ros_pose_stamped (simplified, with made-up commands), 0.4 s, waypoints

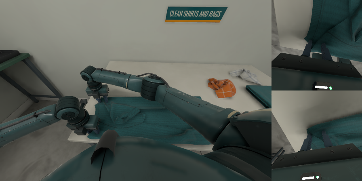R 504 95 815, 0 -4 -100, -25 -97 4, 36. L 320 141 816, -1 -6 -100, -26 -96 6, 31. Base. Head -14 46. Camera 106 -20 1276, 68 -17 -72, -25 -97 0
right_pose: {position: {x: 0.5040, y: 0.0949, z: 0.8152}, orientation: {x: 0.992, y: -0.124, z: 0.001, w: 0.020}}
right_gripper: {position: 0.0356}
left_pose: {position: {x: 0.3204, y: 0.1410, z: 0.8157}, orientation: {x: 0.991, y: -0.130, z: -0.002, w: 0.029}}
left_gripper: {position: 0.0314}
base: {forward: 0.0000, left: 0.0000, turn_left: 0.000}
head: {pan: -0.249, tilt: 0.800}

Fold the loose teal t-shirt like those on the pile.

right_pose: {position: {x: 0.5031, y: 0.0888, z: 0.8114}, orientation: {x: 0.992, y: -0.124, z: -0.001, w: 0.021}}
right_gripper: {position: 0.0214}
left_pose: {position: {x: 0.3186, y: 0.1363, z: 0.8126}, orientation: {x: 0.991, y: -0.130, z: -0.007, w: 0.028}}
left_gripper: {position: 0.0226}
base: {forward: -0.0002, left: -0.0001, turn_left: 0.000}
